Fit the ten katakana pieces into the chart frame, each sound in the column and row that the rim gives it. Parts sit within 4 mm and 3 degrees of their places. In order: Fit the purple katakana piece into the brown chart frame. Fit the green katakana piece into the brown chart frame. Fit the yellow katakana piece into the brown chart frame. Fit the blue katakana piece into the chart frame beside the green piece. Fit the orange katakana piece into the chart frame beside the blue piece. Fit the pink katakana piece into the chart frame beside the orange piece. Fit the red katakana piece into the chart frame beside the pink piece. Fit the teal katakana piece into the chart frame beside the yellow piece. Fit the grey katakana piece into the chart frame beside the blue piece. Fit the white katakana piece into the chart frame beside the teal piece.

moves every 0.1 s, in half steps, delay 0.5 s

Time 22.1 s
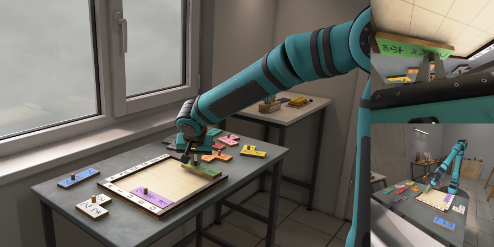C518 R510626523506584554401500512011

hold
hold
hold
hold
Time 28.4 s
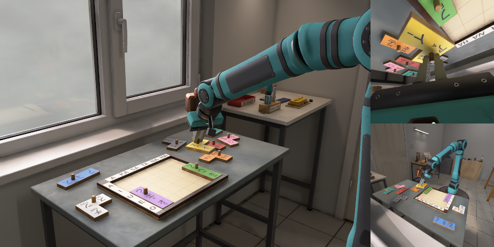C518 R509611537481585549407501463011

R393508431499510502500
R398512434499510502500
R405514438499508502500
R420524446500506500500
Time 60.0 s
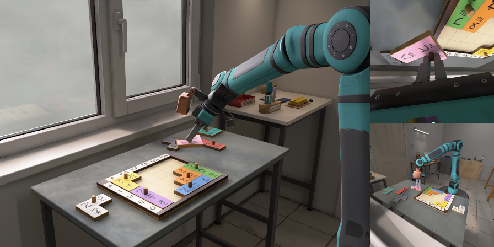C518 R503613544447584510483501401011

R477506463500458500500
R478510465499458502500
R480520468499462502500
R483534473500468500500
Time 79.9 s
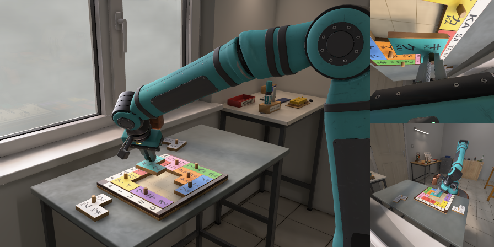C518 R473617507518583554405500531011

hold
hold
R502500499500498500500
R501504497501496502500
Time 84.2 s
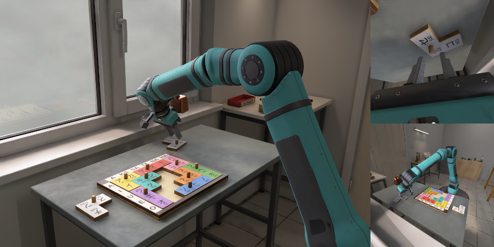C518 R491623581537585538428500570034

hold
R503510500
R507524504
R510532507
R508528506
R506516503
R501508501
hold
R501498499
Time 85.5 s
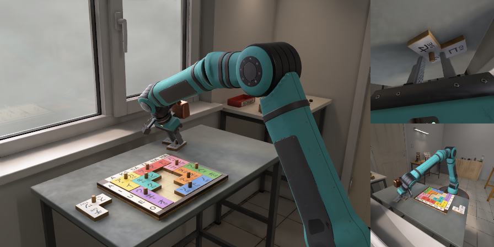C518 R493629582538584538428500570034

hold
hold
R500484497
R500466494500498500500
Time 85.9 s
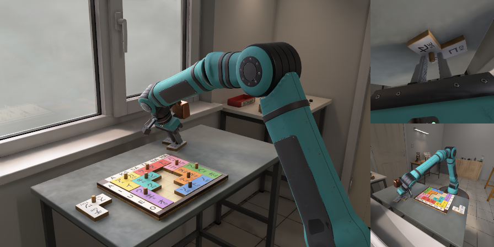C518 R493630582538584538428500570012

R499436487500490500500
R499418476501480501500
R498426463501470501500
R498452454500462500500
R496476452500458500500
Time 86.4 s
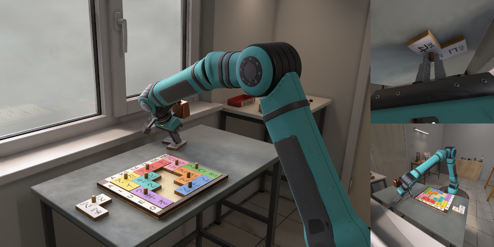C518 R493629582538584538428500570010

R497486452500456500500
R496490449500456500500
R496490449500458500500
R495490448501458502500
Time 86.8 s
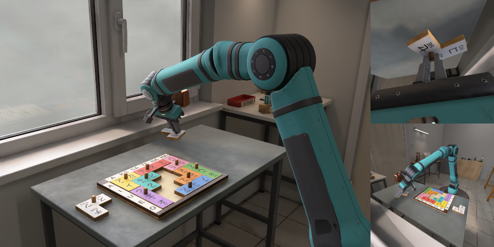C518 R493617579532585542421500561010

R497490449501458502500
R498490449500456502500
R498492450500456500500
R496492450500456500500
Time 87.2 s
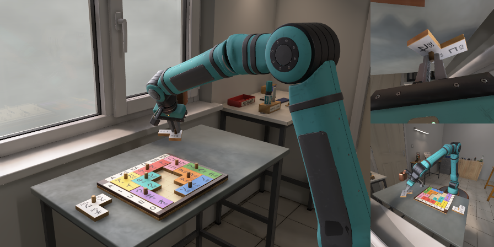C518 R492614569518584550406501533010

R495492450500458500500
R497494450500458500500
R498494449500456500500
R496494448500456502500
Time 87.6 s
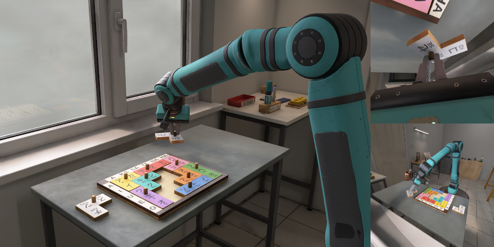C518 R491612559503584554400500505010

R496494449499456502500
R497496448499458502500
R498496449500456500500
R498496449500456500500
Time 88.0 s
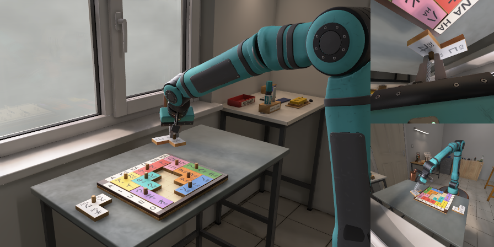C518 R490612551490584553402501480010

R497496448500456500500
R496498448500456500500
R497498448500456500500
R498500448499456499500
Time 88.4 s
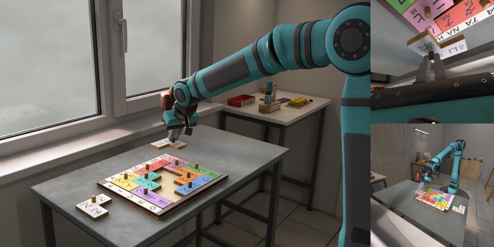C518 R490611540473584547413500450010

R499500448500456500500
R498500448500456500500
R498500449498456501500
R496500447498456501500
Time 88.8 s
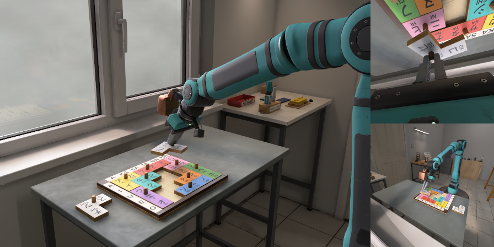C518 R489611532462584539429500430010

R497502446500456500500
R499502447500456500500
R499502448500456500500
R499502447498458500500
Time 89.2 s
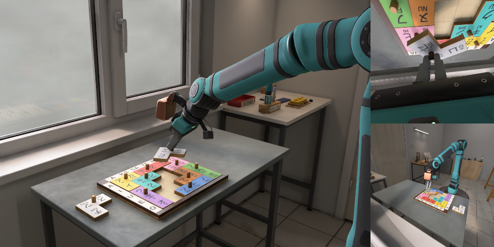C518 R488612522453584527451501413010

R498504448498458500500
R498504448500456500500
R498506448500456500500
R500506446500456500500
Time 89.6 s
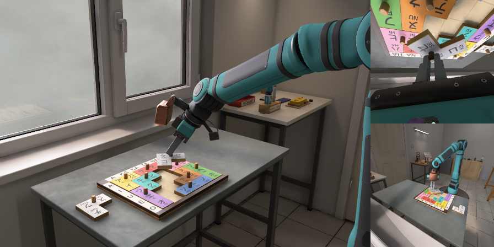C518 R488612512448584512478501402010

R499506447498456500500
R500508451498458500500
R499512454498462499500
R499524461500468500500
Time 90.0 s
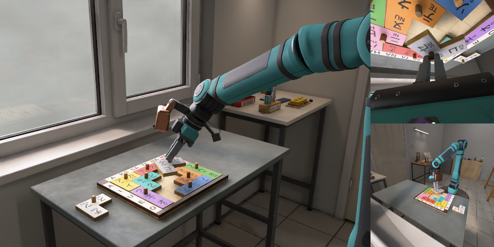C518 R487613502446584495510501401010

R500536470500476500500
R501536480500484500500
R501528489
R500514496
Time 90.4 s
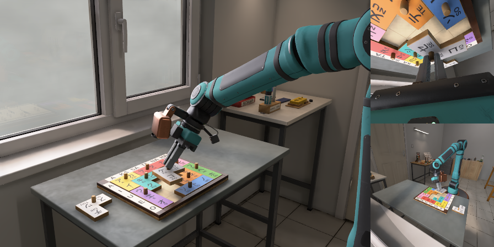C518 R487615492450584480538501407010

R501506498
hold
hold
hold
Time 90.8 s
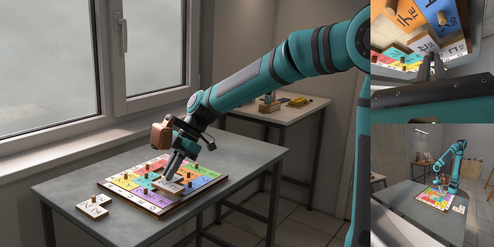C518 R487622487453584473551501414010

hold
R499498497500502500500
R499502497
R499506497500502500500
R500508500
R503510499
R504510498
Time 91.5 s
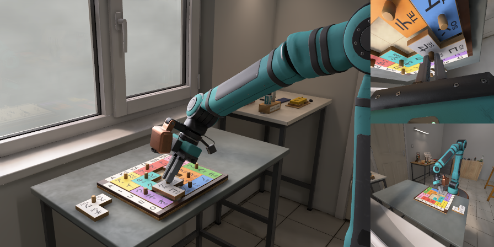C518 R487624487454584473551501414010

R504508498
R502506497
R501504498
R501502498500500500524
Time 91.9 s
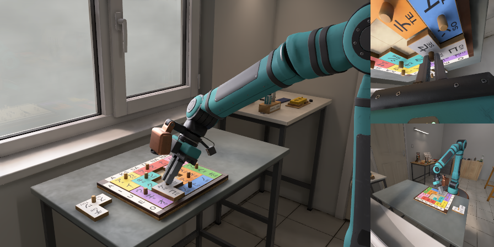C518 R487625487453584473550500414010

hold
hold
hold
hold
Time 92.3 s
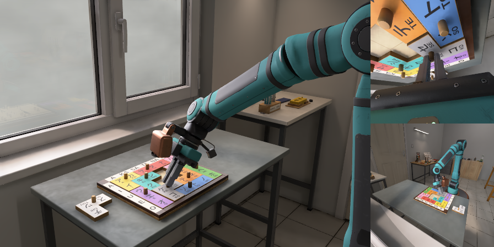C518 R487627486453584473550501414010

hold
R498482496
R490466494500498500500
R464448486500492500500
R436444479500484500500
R409456468501478498500
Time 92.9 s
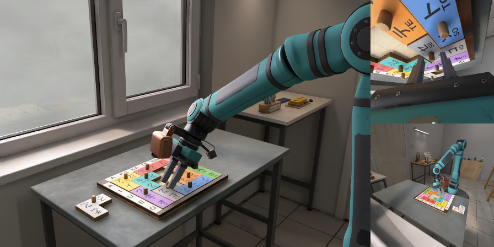C518 R487627486453584473550500414034

R395474463501474498500
R388490460501472498500
R387496460500472500500
R389504461500474500500
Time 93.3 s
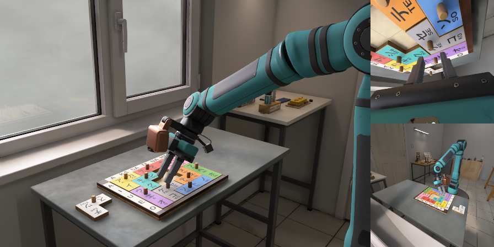C518 R483621485454584472553500415034

R393510462500474500500
R406518466500478500500
R424524472501482501500
R451524481501488502500
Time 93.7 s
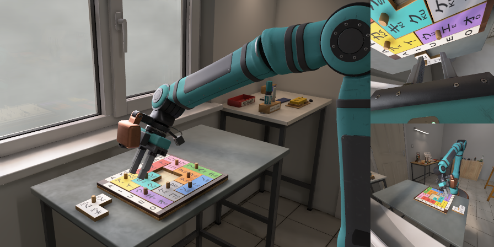C518 R466617479460585466565500424034

R474520490
R490510497
hold
hold
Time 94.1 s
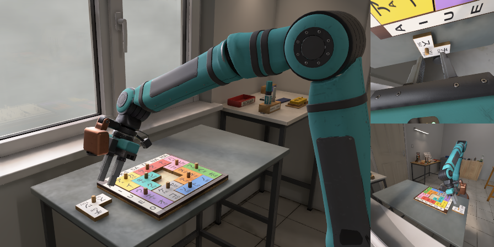C518 R443619472468586460578499437034

hold
R502498499500498500500
R502500499
R496510495
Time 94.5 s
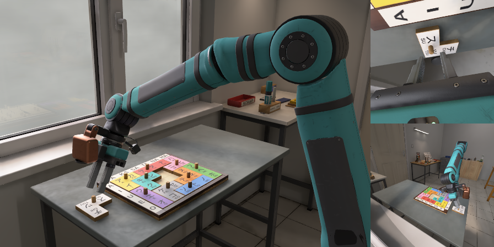C518 R438623470469586459580500440034

R496522491
R495530489
R495528489
R497518492
R499508496
hold
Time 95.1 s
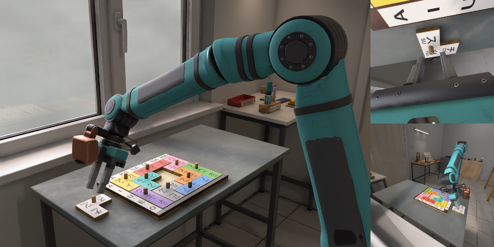C518 R438624469470586459581500441034

hold
R503498500500500500466
hold
hold
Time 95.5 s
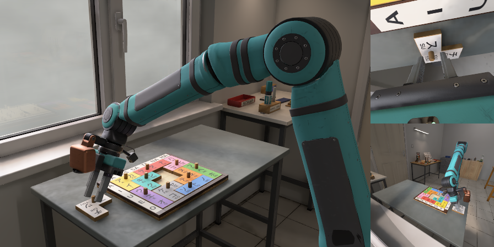C518 R436629467470586459581500441034

hold
hold
hold
hold
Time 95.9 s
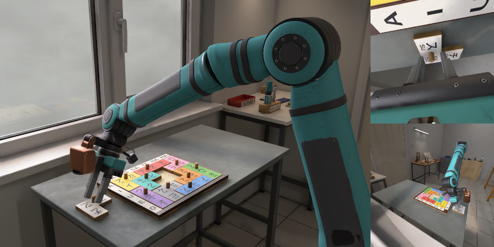C518 R436630467470586459581500441024

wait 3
R503498500
hold
hold
R503482500500502500500
R504464502500504500500
R508436504500512500500
R514422509500524500500
R520430512501534502500
R523454517500540503500
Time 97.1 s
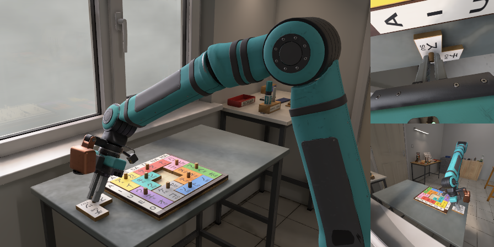C518 R436630468470586459581500441011

R524476519499542501500
R524486519500544500500
R525490517500544500500
R527490518502544501500
